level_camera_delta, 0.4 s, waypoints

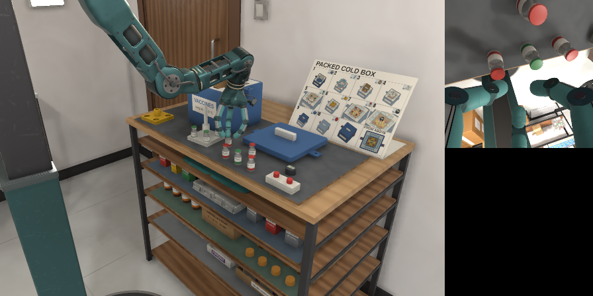R 20 469 1074, -13 90 -41, 11 -40 -91, 32, tips 0 -25 152, 21 12 152, -21 12 153. Base. Camera 1438, 0 44 90, 100 0 0

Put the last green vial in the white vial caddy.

R531508473492496505501t500500500i500500500m500500500 B500500500
